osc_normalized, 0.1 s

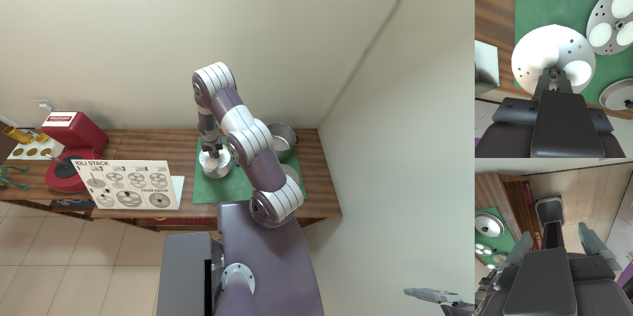R 335 -95 434, 0 0 -100, 0 -100 0, 94. L -133 523 164, 0 1 -100, 100 6 0, 20. Base. Head 85 60. Camera -55 68 915, 4 49 -87, 100 -9 0

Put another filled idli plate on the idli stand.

[0.000, 0.000, 0.000, 0.000, 0.000, 0.000, -1.00, 0.001, -0.001, -0.023, 0.000, 0.000, 0.000, 1.00, 0.000, 0.000, 0.000, 0.000, 0.000]
